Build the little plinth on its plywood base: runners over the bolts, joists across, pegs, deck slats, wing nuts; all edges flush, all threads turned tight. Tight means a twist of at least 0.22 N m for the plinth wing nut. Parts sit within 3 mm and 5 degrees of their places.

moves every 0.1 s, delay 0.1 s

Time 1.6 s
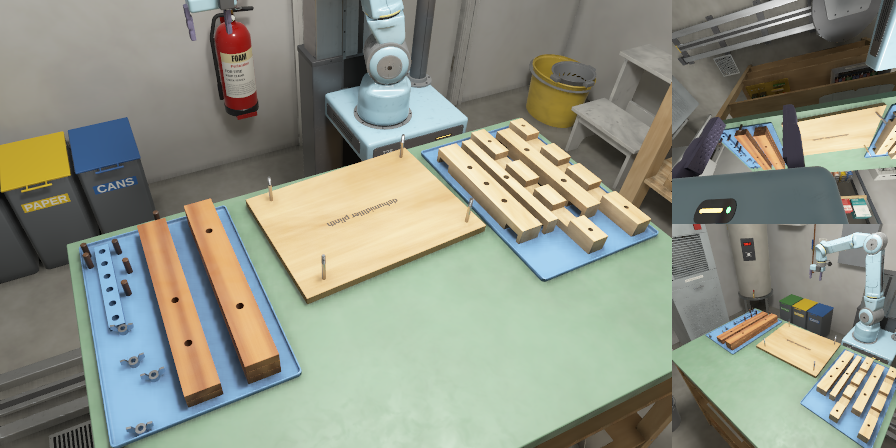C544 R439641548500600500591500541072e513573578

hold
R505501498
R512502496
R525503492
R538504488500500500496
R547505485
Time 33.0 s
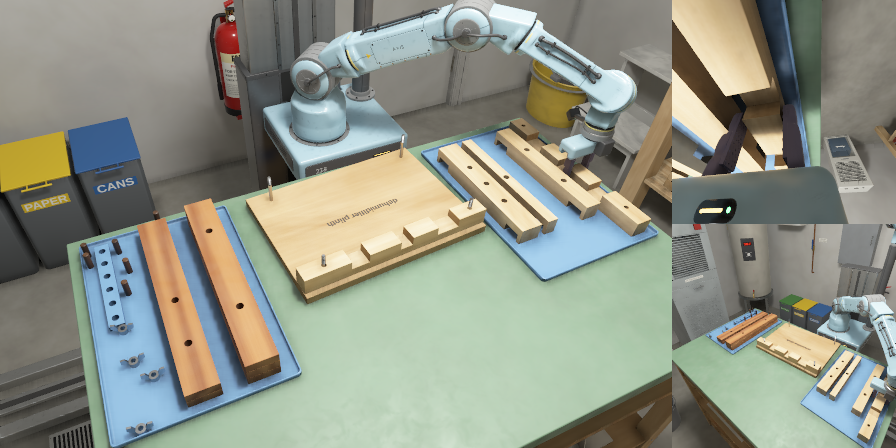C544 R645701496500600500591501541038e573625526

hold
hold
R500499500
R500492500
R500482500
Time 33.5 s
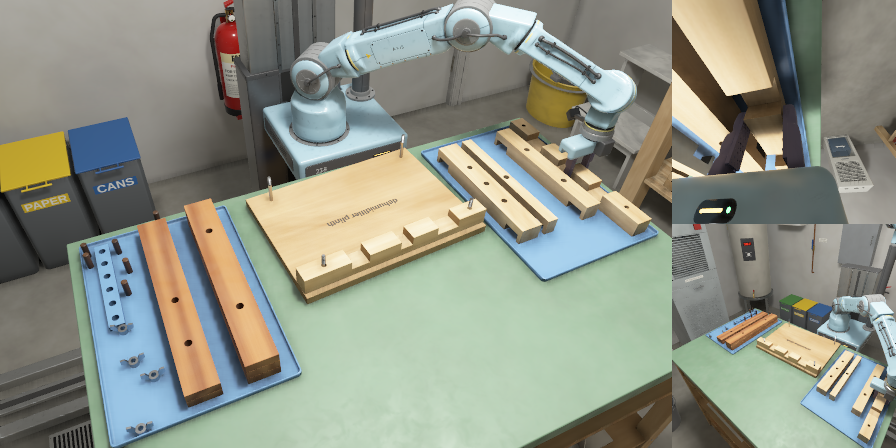C544 R645701496500600500591501541037e573625526

R500467500
R497455499500501500500
R487453499500504500500
R475460498500507500500
R462474497500511500500
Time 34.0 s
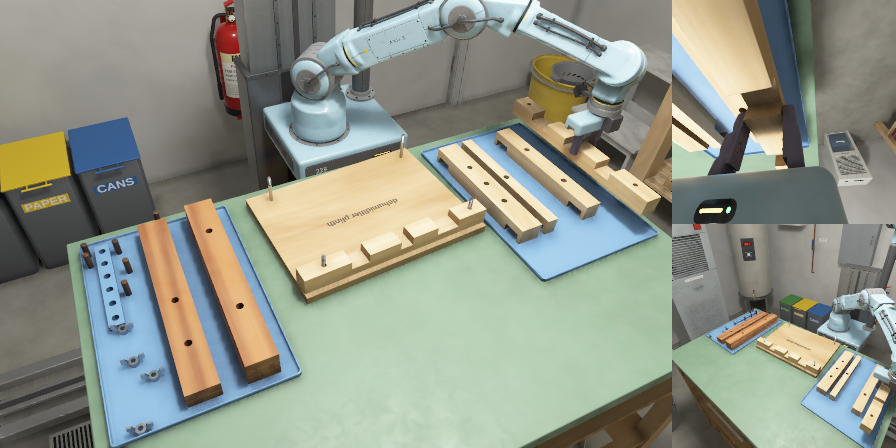C544 R643683496500600500592500539037e569617528

R453488496500514500500
R450496496501515501500
R449498496501515501500
R447499496500515501500
R447499496500515501500
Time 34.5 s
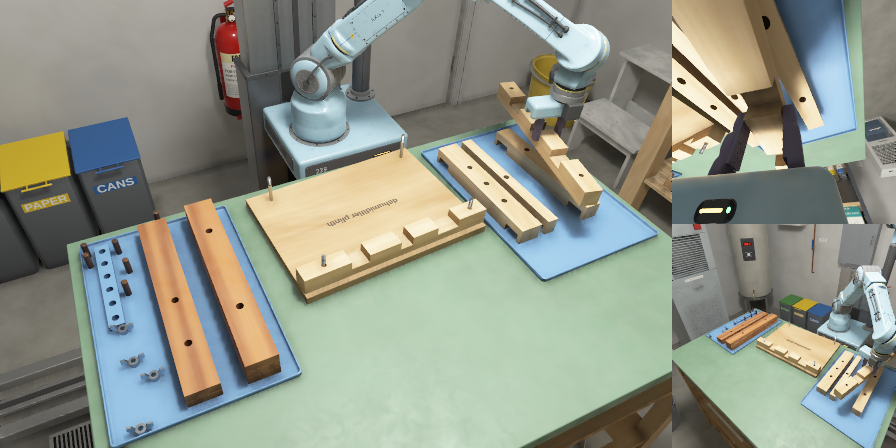C544 R618676494500600500599500514037e551597531

R448499496500516500500
R448499495500516500500
R447499496500515501500
R448499496500515501500
R448499496501516500500
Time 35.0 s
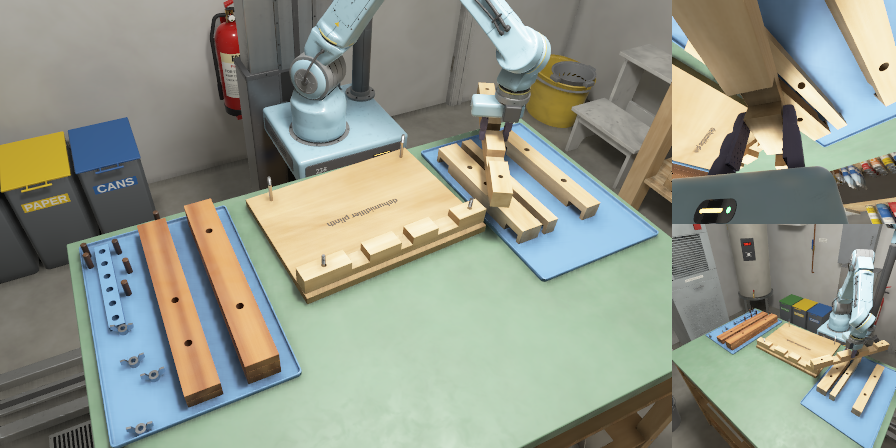C544 R592676492501600500599499487037e534584536

R447499496501516500500
R449499495500515501500
R449499496500515501500
R448499496500515500500
R447499495500516500500
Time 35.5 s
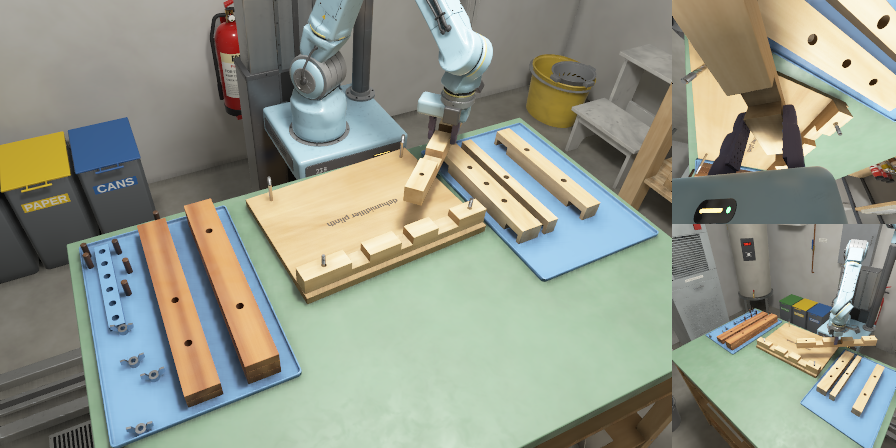C544 R561676490500600500590500456037e518577540

R448499496501515501500
R448499496501515501500
R448499496500516500500
R448500496500516500500
R447500495500516501500
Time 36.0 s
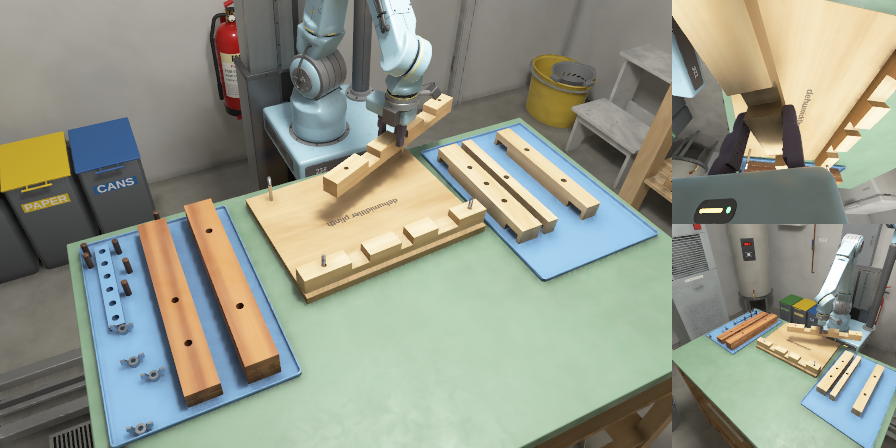C544 R532676487501600500573500431037e505573545

R448499495500516501500
R452499496500514500500
R458500497500512500500
R472504498500508501500
R486507498500505501500
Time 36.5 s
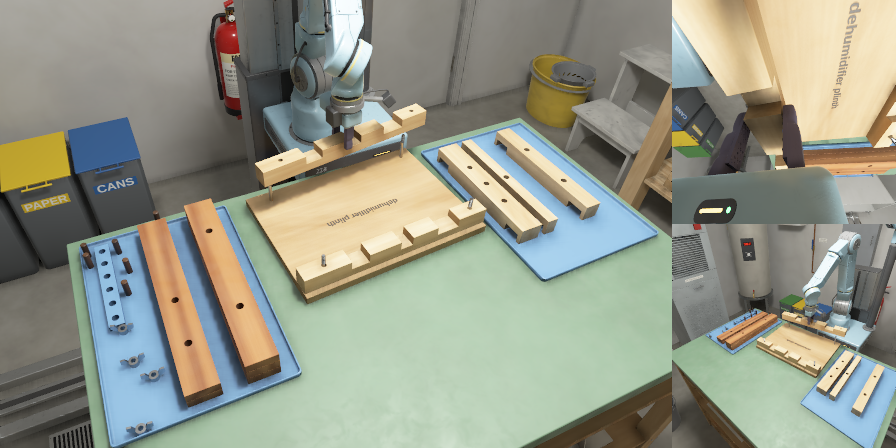C544 R505676485501600500551499414037e496572547

R495506499
hold
R500499500
hold
hold
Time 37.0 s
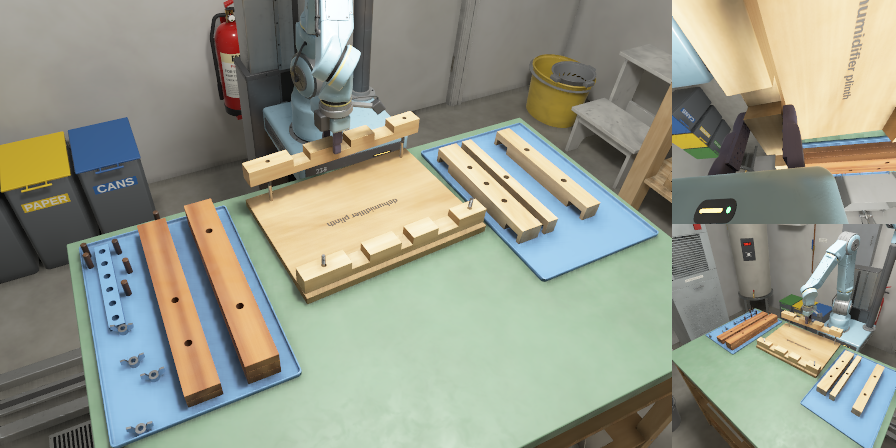C544 R501679485500600500547500412037e497572545

R500500500501501500500
R500502500
R500502500500501500500
R500501501
R500502501
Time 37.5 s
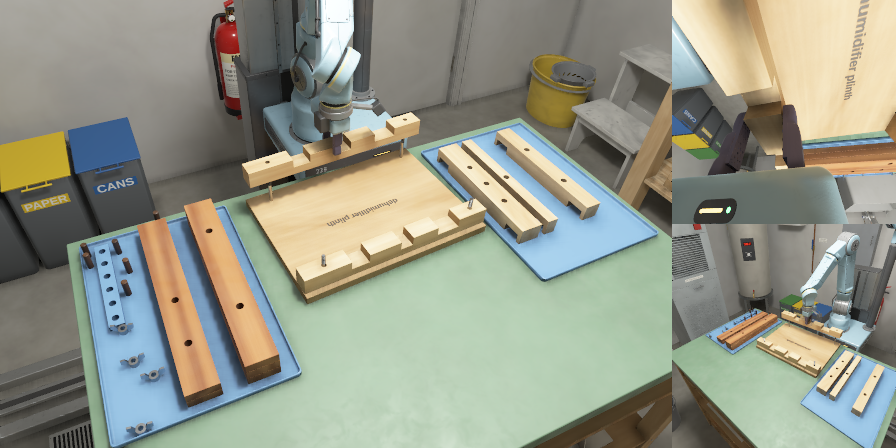C544 R501679485500600500546500411037e497572545

R500504500
R500506500
R500507500
R500505500
hold
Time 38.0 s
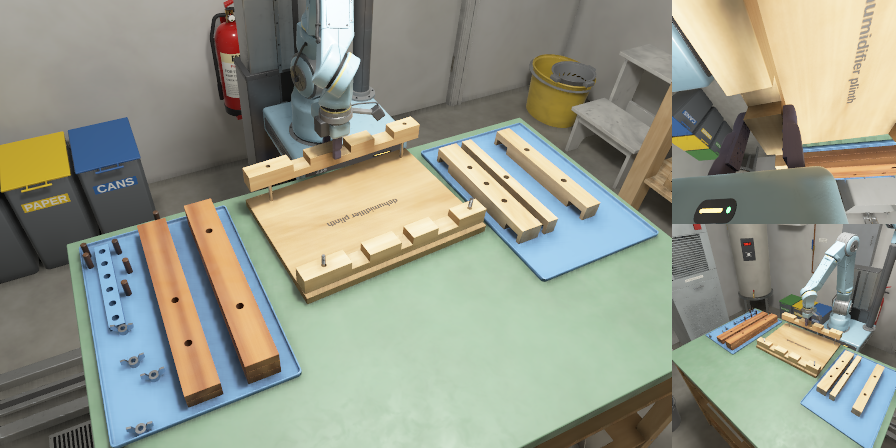C544 R501683485500600500546500411037e499573543

hold
R500505500
R500511500
R500517500
R500520500
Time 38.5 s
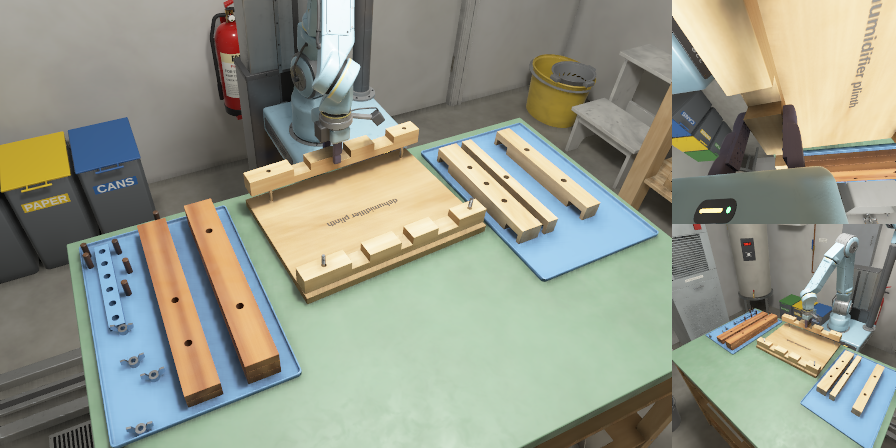C544 R501686485500600500546500411037e500573540

R500520499
R500518500
R500514500
R500510500500500500510
R500504500
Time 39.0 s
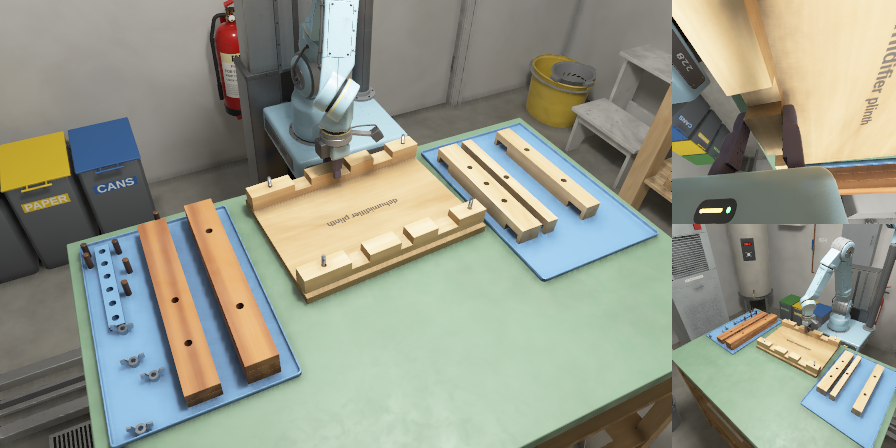C544 R501696485500600500546500411037e505577531

hold
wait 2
R501500499
R501499498
R501492498
R501482499
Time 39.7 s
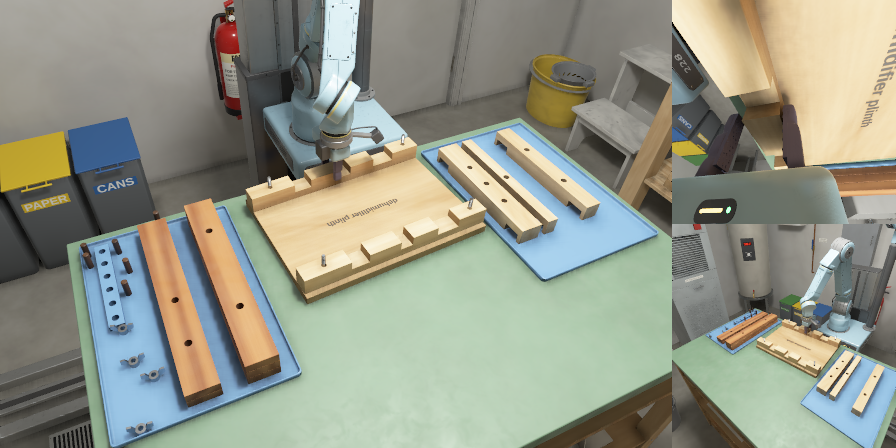C544 R502696484500600500546500411048e505577529

R503469500500499500500
R507462500500496500500
R519471500500491500500
R530486500501486500503
R537497499501483500503
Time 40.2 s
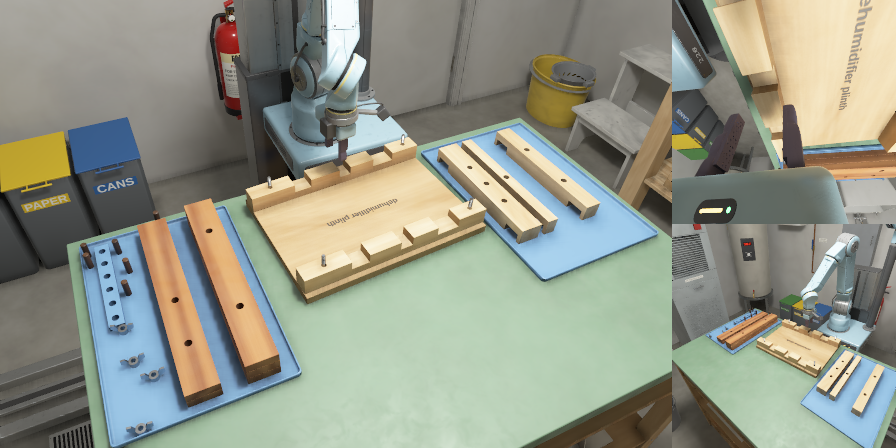C544 R506682484500600500552500415048e500573542

R538499499500481500500
R538500500500481500500
R538500499500481500500
R538500499500481499500
R538500500500482499503
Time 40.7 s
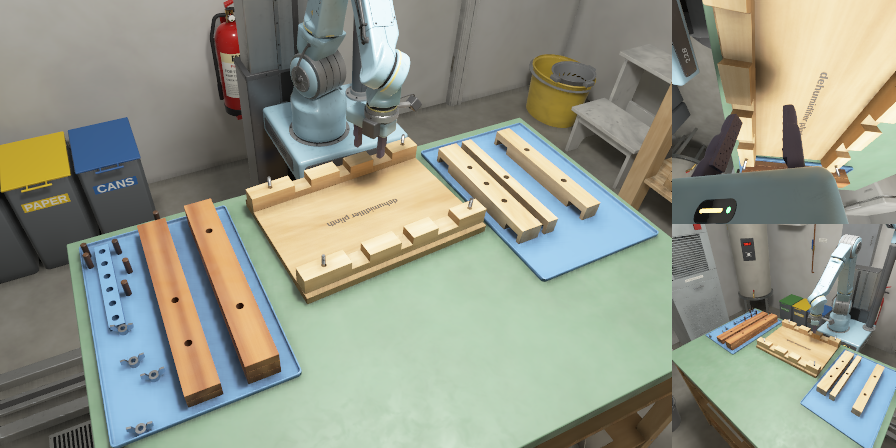C544 R524681484500600501576501435051e507574540

R538500500500482500500
R538500499500482500500
R538500499500482500500
R538500500500481500500
R537500500500481500500
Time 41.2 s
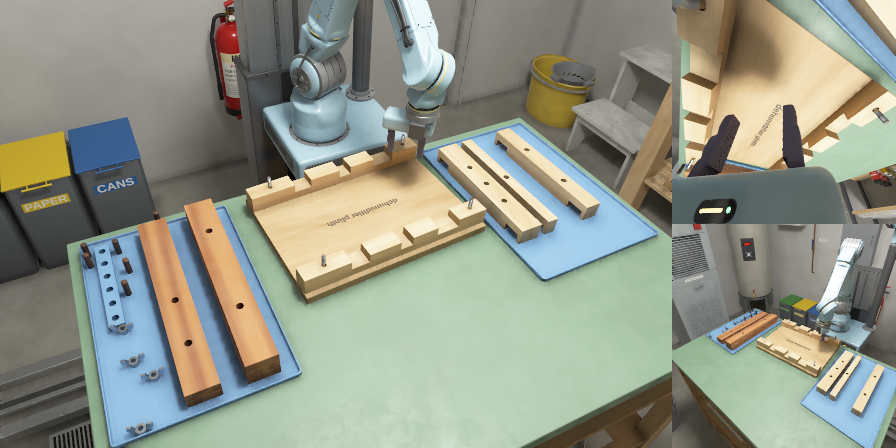C544 R547681483500600501595501468054e515577537

R538500499500482499503
R539501499500482499500
R538500500500482500500
R537500499499482500500
R538500499499481500500
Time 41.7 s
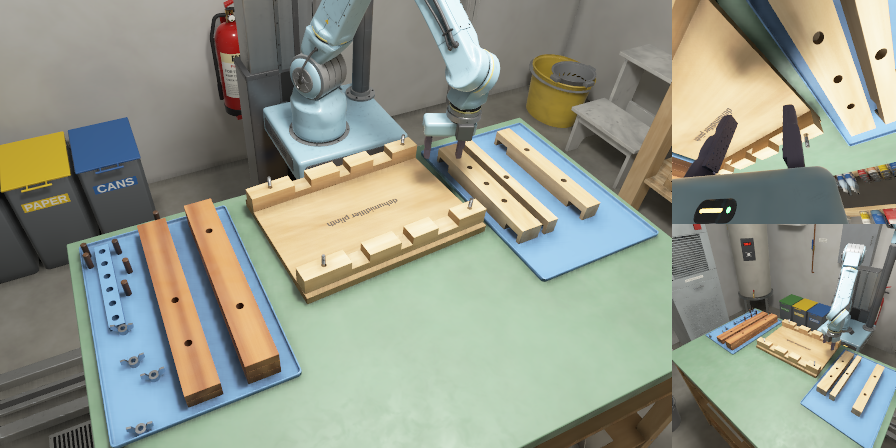C544 R568681483499600501600501503057e525581532

R537501500500482500500
R536503500500483500503
R531513499500485499500
R525523499500488499500e522516491
R514525499500493500500
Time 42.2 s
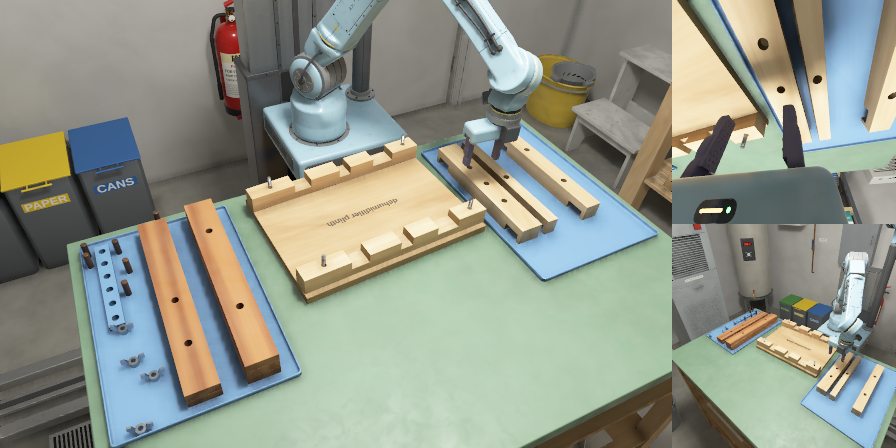C544 R586682483499600500594501533060e535588527

R506520501
R500511500
hold
hold
hold
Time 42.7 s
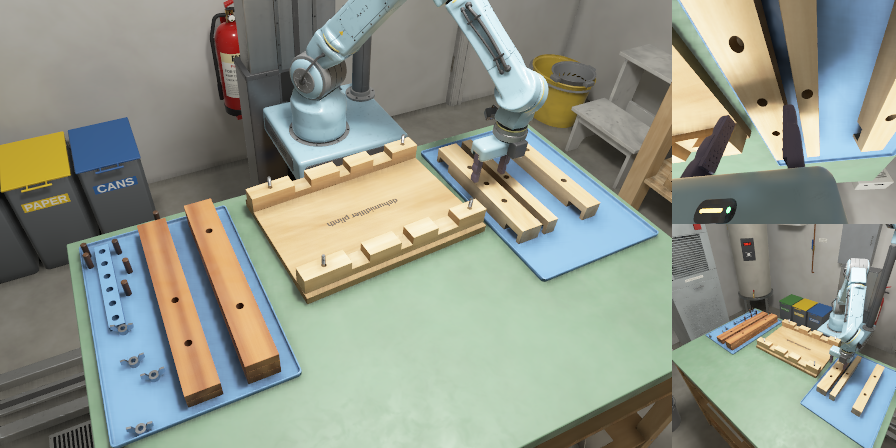C544 R592692482499600500591501541060e541592525

R500505500
R500511500
R500516500
R500518500
R499515500
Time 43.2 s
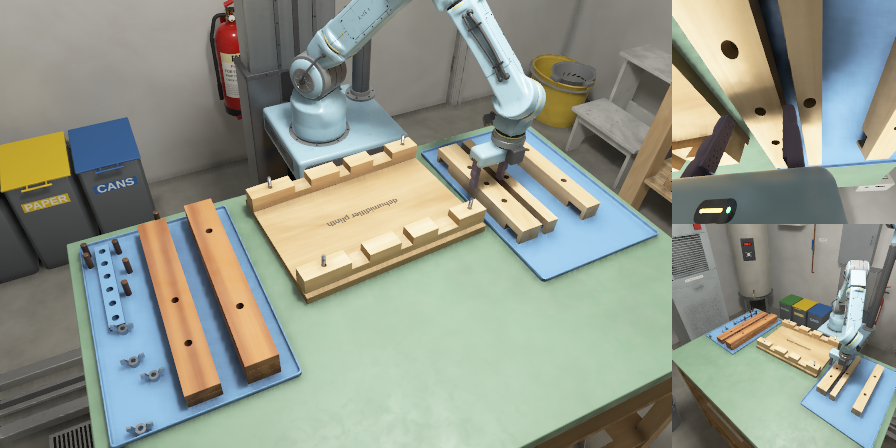C544 R592696482499600500591501541060e543594523

R498511499
R498506499
hold
hold
R500500500500500499460
R500500500500500499460
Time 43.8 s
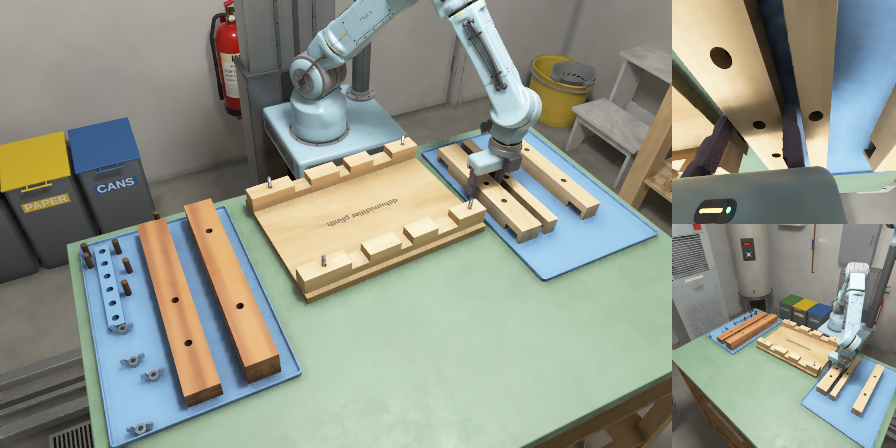C544 R591701482499600500591501541060e544596522

R500499500500500500460
hold
hold
R500500500500500500460
R500500500500500500490
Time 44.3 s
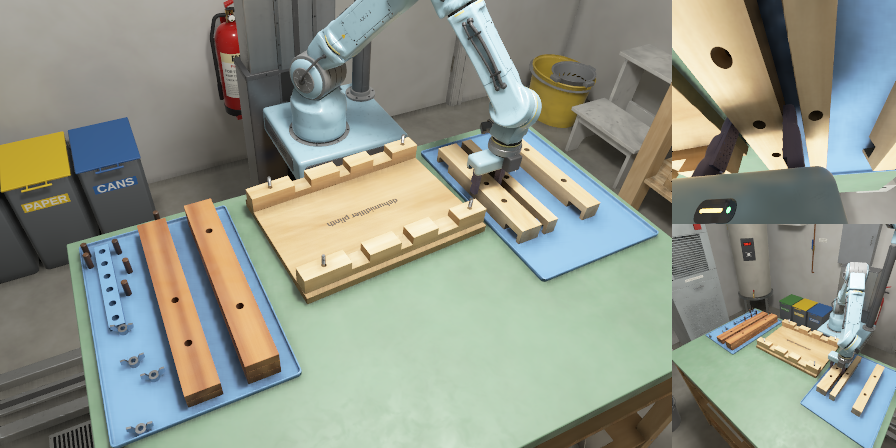C544 R591701482500600500591500541050e544596522

R500500500500500500490
R500499500500500500490
R500492500
R500480500
R499464500
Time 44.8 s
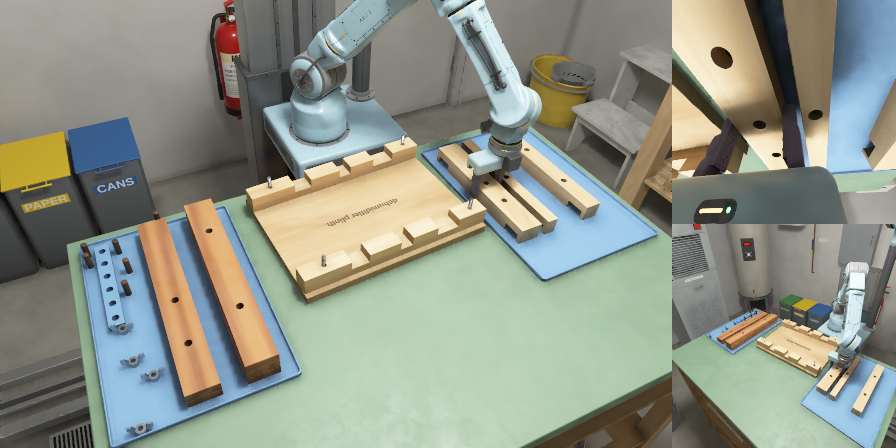C544 R591700482500600500591500541050e543595522

R496453499
R483454498500499500500
R468463497
R456479496500499500500
R449492495
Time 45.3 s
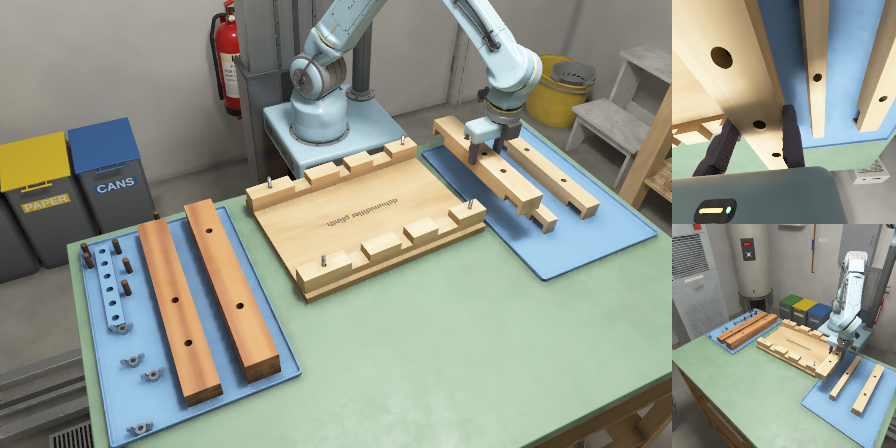C544 R586680482500600500591500542050e531585529

R445499494500499501500
R444499495
R450499496500499501500
R457501496
R471510497500499500500
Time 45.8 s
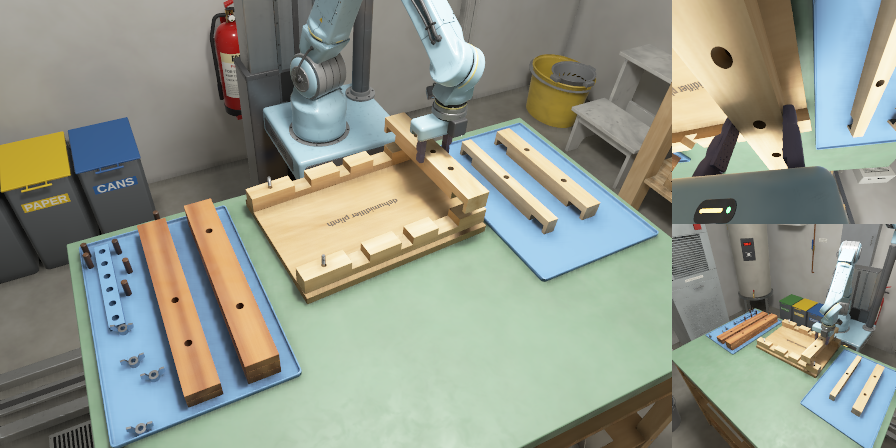C544 R558676479500600500590500543050e515578533

R486518498
R496521499
R499518500
R500509500
R500502500
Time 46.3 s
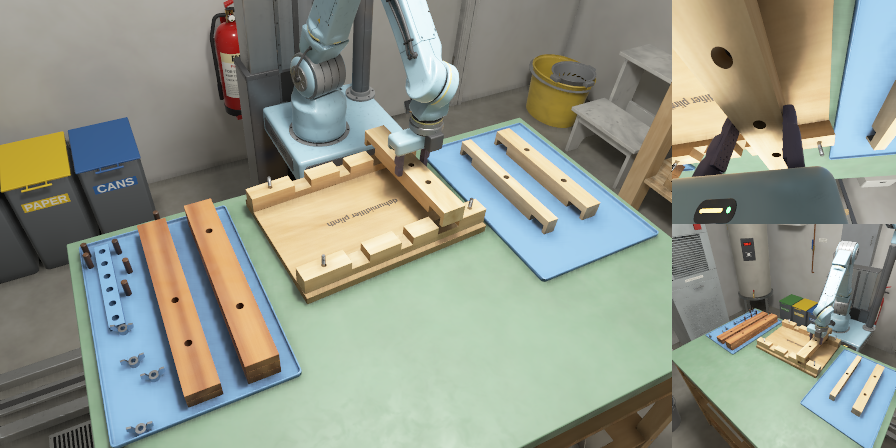C544 R547685478500600500590500545050e515579530

hold
hold
R500501501500499501500
R500503501500498501500
R500505500
R500507500
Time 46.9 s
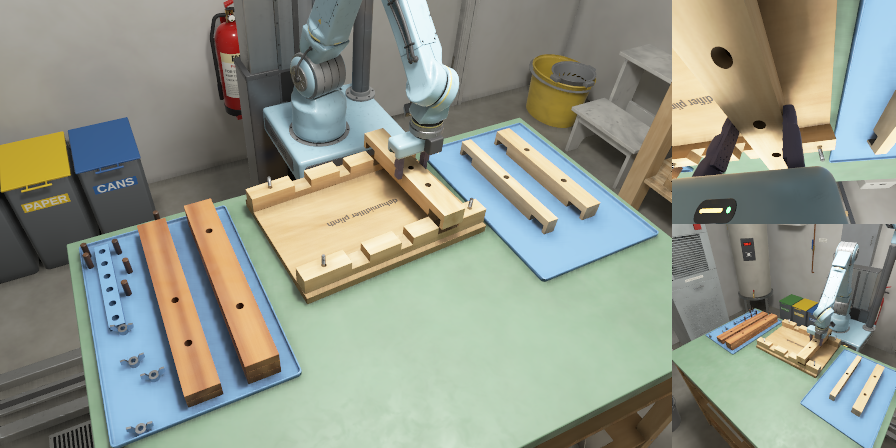C544 R547686478500600500589500546050e515579529

R500509500
R500510500
R500508500
R500505500
R500504500
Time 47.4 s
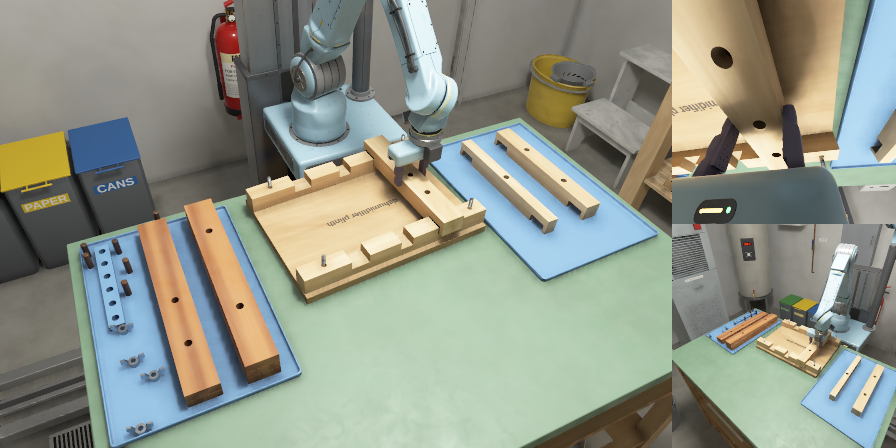C544 R547691478500600500589500546050e517581526

R500504500
hold
hold
hold
hold
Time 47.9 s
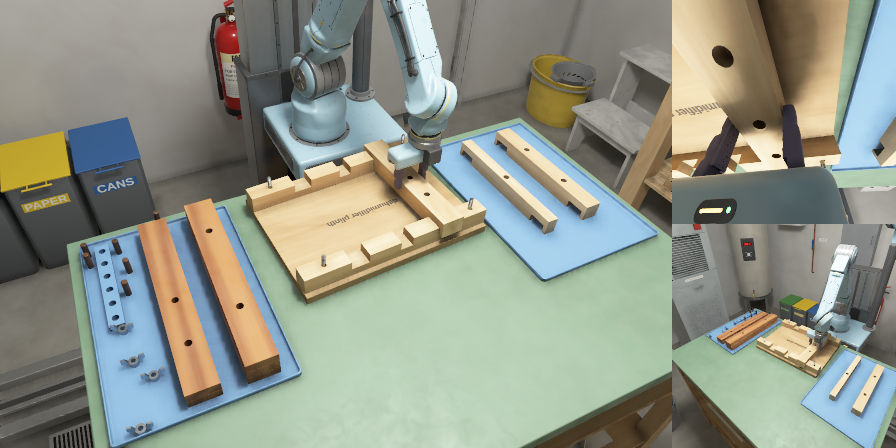C544 R547693478499600500589500546050e518582525

R500503500
R500506500
R500507500501500500500
R500507500501500500510
R500505499501500501509
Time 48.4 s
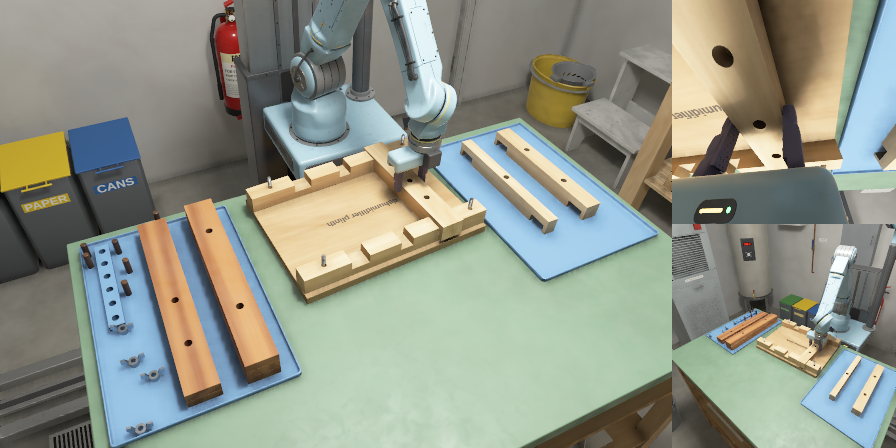C544 R547695478500600501589500546050e519583524

hold
hold
hold
R501500501
R502498502
R502491501
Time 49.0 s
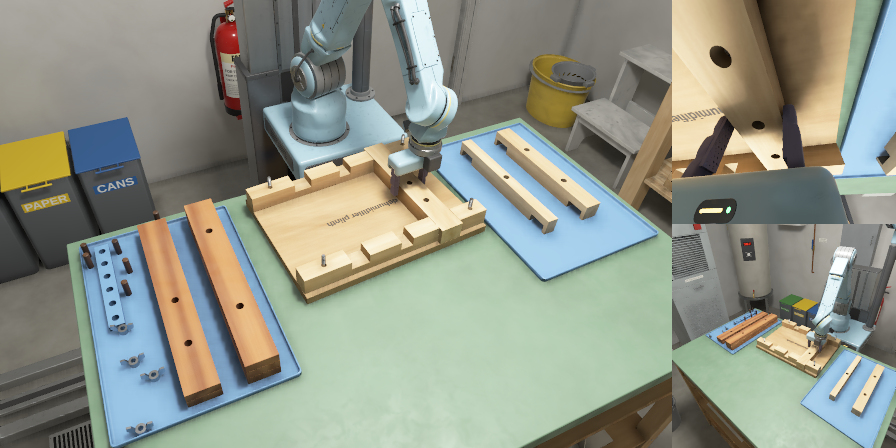C544 R547697478499600502589500546059e520583523

R501482500
R504470501
R510463502500500500496
R524472504500501500500
R539486506500501499491
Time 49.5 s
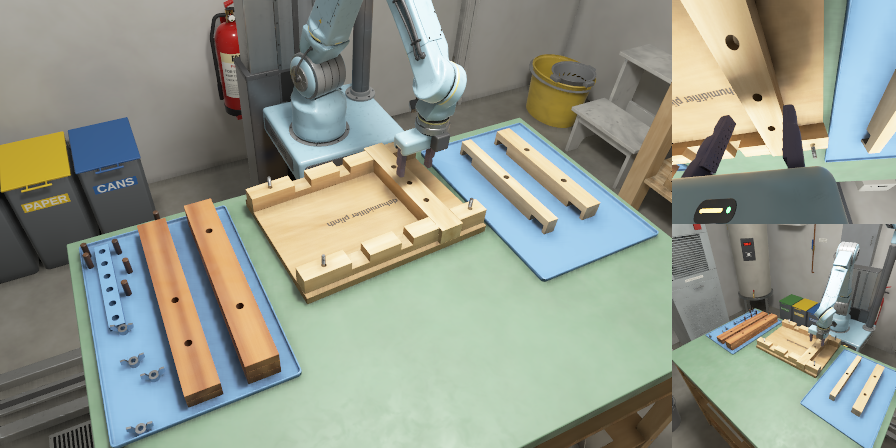C544 R550684479499600501589500546059e516580529

R549496508500501500500
R552499509499502500487
R554500509
R554501509500501499494
R553501509500502499500
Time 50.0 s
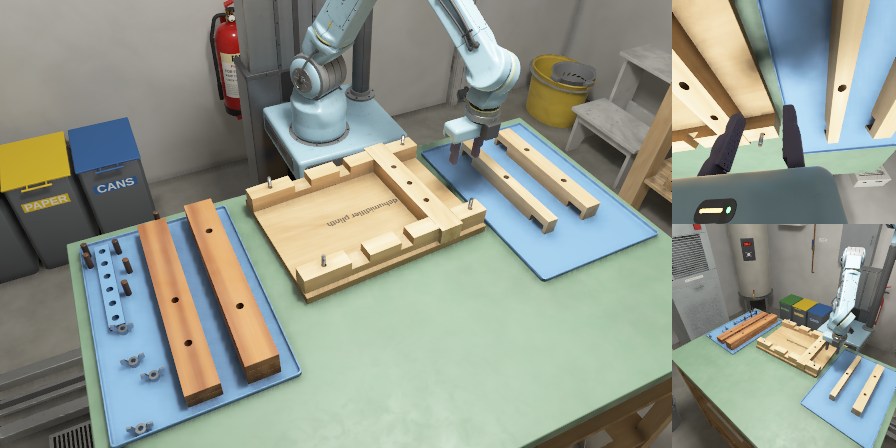C544 R578681483499600500590501544044e527583530

R551503508
R543513507500501500500
R532523505500501500500
R519524503
R507520501499500499497
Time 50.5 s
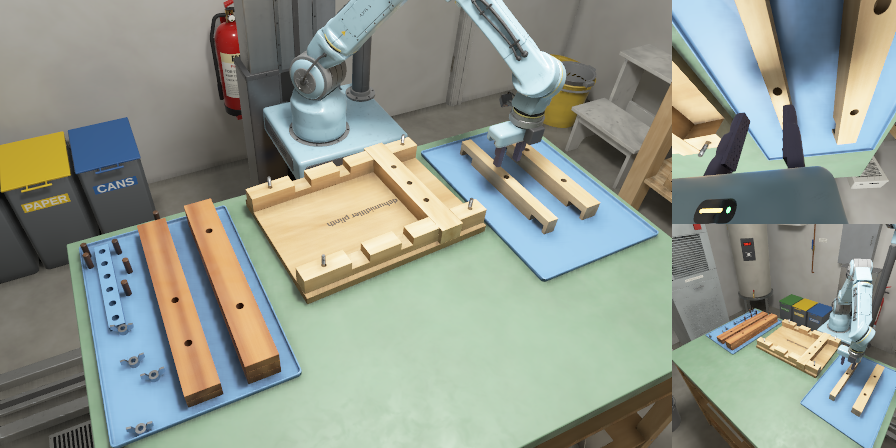C544 R601687487499600500591501541041e543593527

R500511500
R500504500500500500500
R500500500
hold
hold
hold
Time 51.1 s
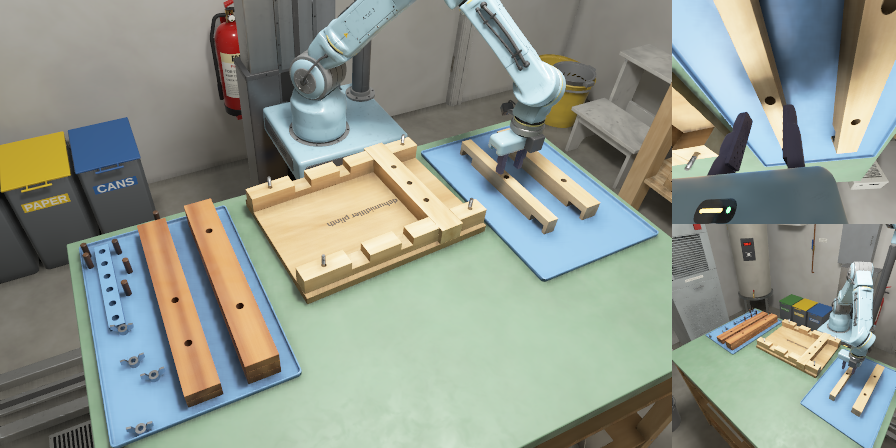C544 R602691487499600500591501541038e546595526

R500506500
R500512500
R500517500
R500518500
R498515499
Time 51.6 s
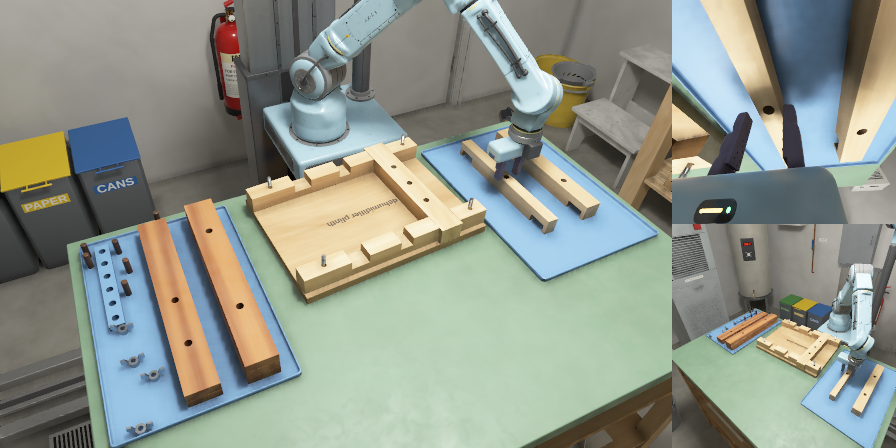C544 R602696487500600500591500541038e548597525

R497511499
R497505499
hold
R500500500
R500500500500500500462
hold
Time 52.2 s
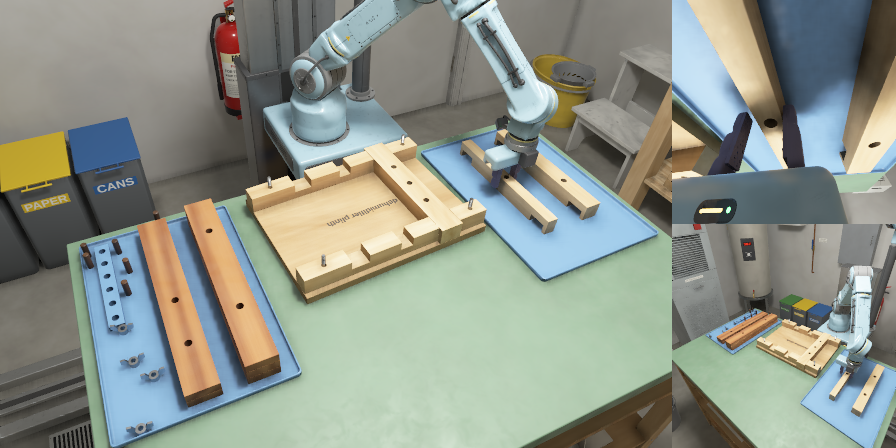C544 R601701487500600500591500541038e549599524

hold
hold
hold
hold
R500498501
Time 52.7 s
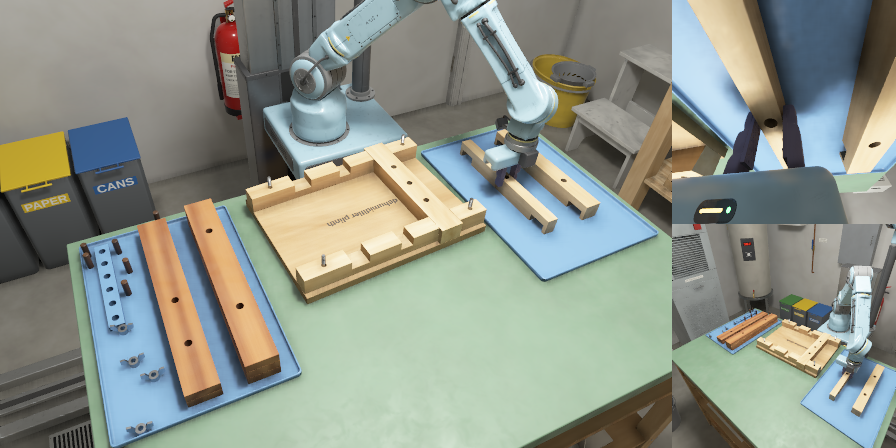C544 R601701487500600500591500541026e549599524

R500492501
R500483500
R500469499
R498458499
R489455497
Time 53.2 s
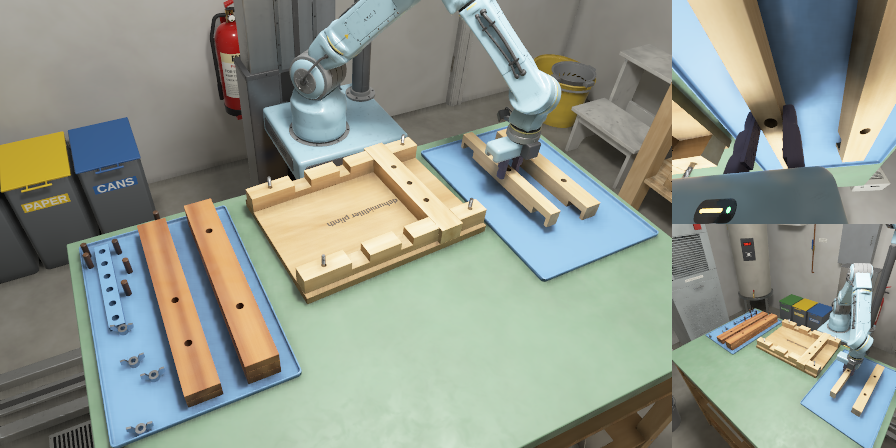C544 R601694487500600500591500541026e546595526

R477460493
R464473489500499500500
R456488488
R451497486
R450499486
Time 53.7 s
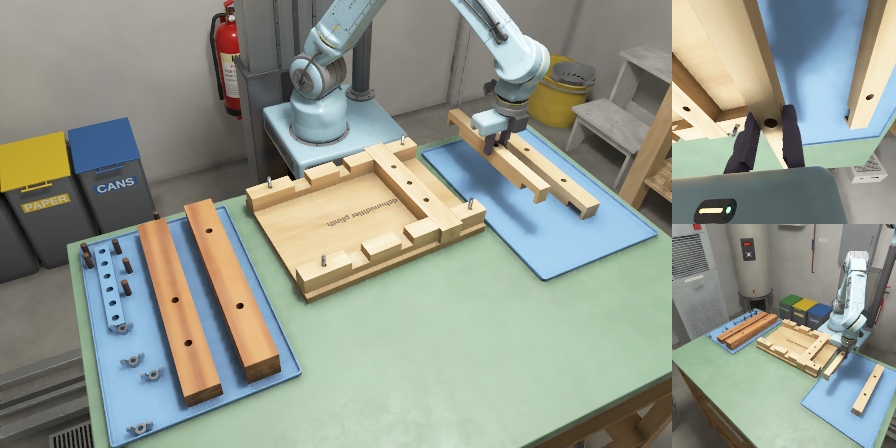C544 R586677483500600500591500542026e532586529

R450499486500499500500
R452500487
R451500486
R452500486
R451499486500499501500
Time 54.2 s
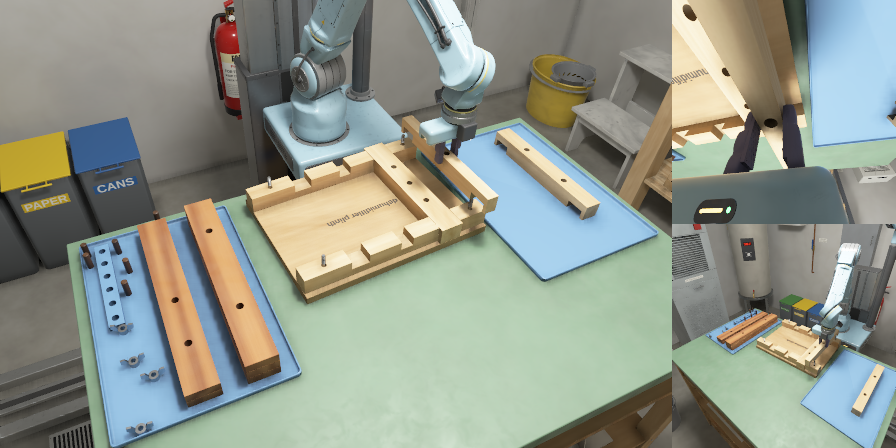C544 R562676476500600500590500543026e518580530

R450499486
R451499486
R452500486
R458501488500499500500
R467503491
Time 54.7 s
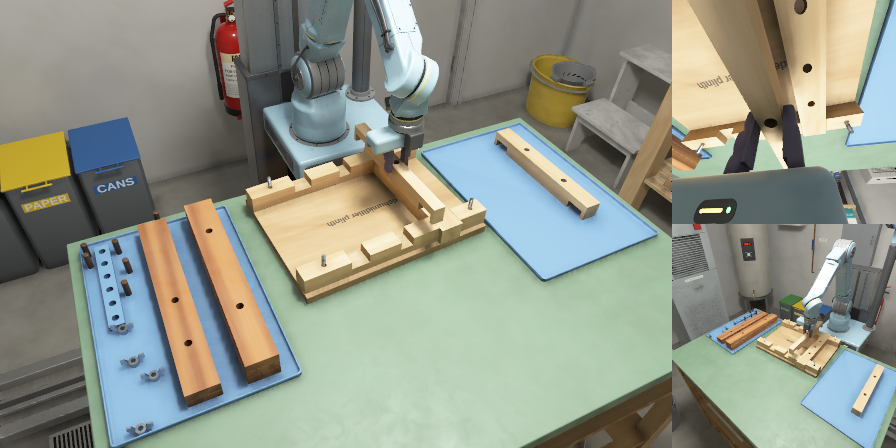C544 R535676468500600500590500544026e508578529

R479512495
R490520497
R498520499
R500516500
R500509500
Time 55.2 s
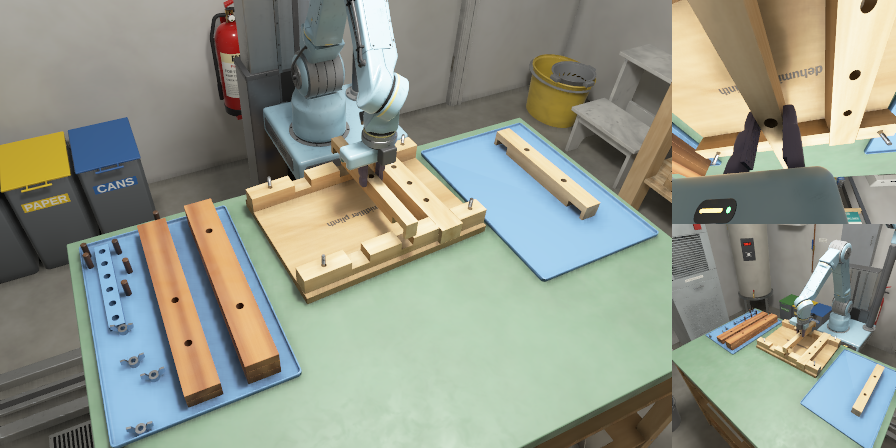C544 R522684465500600500589500545026e506579525

hold
hold
hold
R500501500500499500500
R500503500500498500500
R500505500
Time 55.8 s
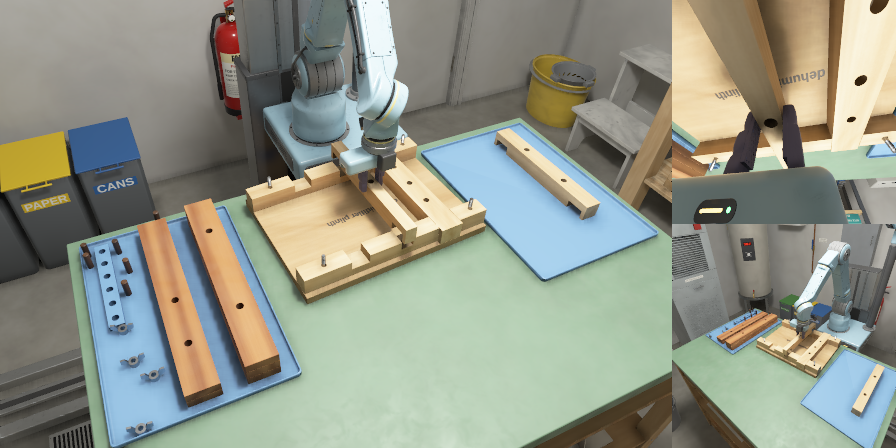C544 R522686465500600500589500545026e507580523

R500507500
R500509501
R500511501
R500509500
R500506500
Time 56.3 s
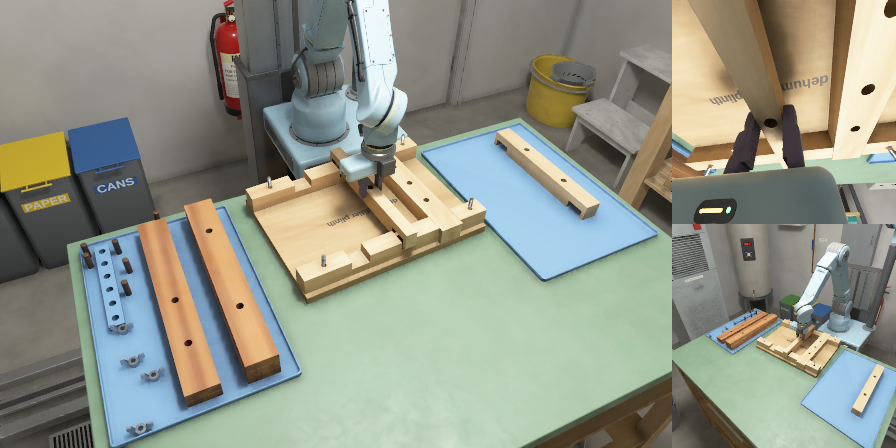C544 R522690465500600500589500546026e508581520

R500504500
R500503500
R500503500
hold
R500500500
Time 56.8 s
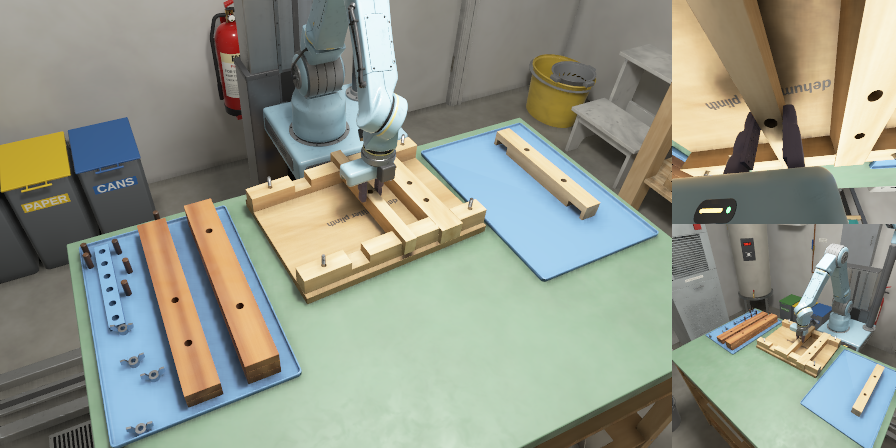C544 R522693465500600500589500546026e508582519

hold
R500500500
R500503500
R500506500
R500507501
R500507501499500500510
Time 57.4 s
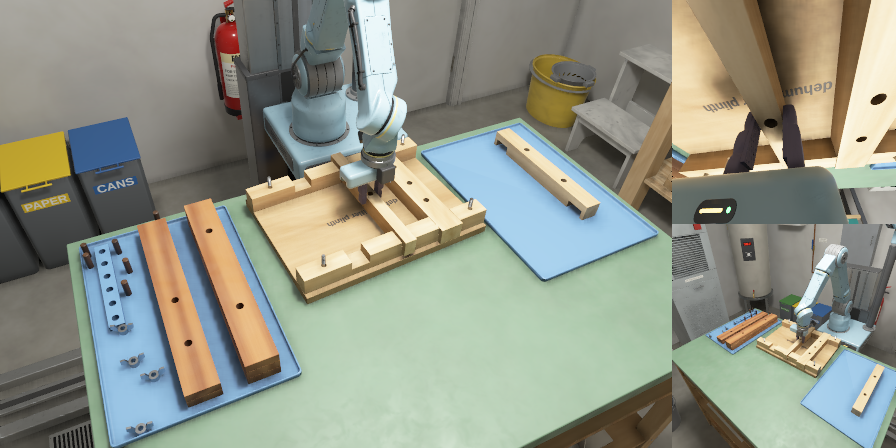C544 R522695465500600500589500546026e509583518

R500505500499500500509
hold
R500500500
hold
R501500501
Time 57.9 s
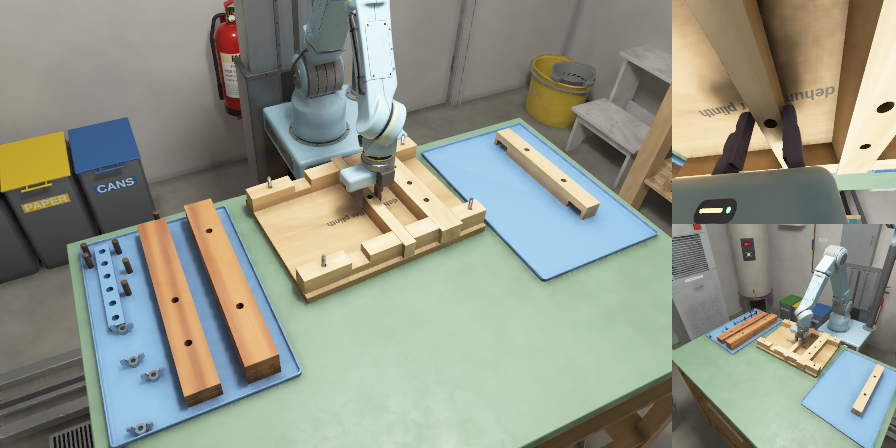C544 R522697465500600499589500546035e509583517

R503498501
R502491501
R501482500
R503471501
R508464503500500500503
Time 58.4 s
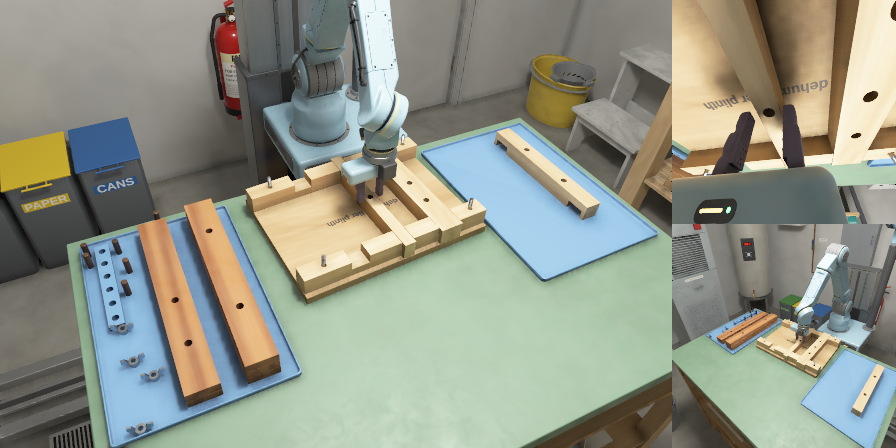C544 R523691465500600499589501546035e508582520

R521471507
R535484512
R546494514501501500500
R548499516
R551501516
